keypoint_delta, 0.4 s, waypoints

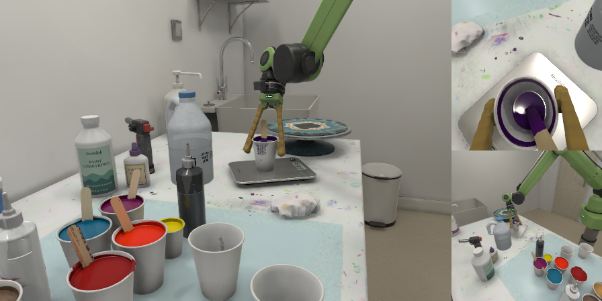R 97 264 871, -19 89 -42, -91 0 41, 82. Camera 340, -1 29 96, 100 3 0

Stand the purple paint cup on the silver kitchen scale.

R500500500512499494486499506
